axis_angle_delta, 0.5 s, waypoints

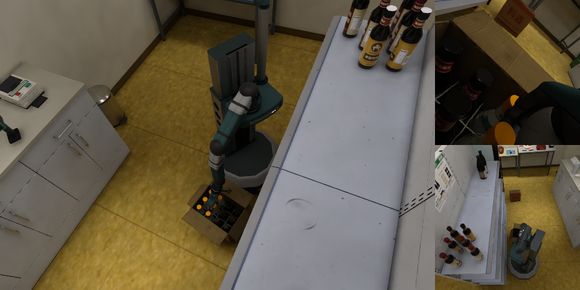R 239 -429 260, 0 0 -100, 36 -93 0, 25, tips 15 27 124, 21 69 125, 4 66 125. Base. Camera 900 -599 2104, -49 21 -85, 53 84 -10

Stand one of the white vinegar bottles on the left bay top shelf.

position: 0.0 -0.1 10.9; rotation: -0.73 0.29 -0.62 0.2; gripper: 0.9; thumb: 0.4 3.0 -1.2; index: -0.1 -2.3 -0.8; middle: 0.1 -0.9 -0.4
base: 0.0 0.0 0.0
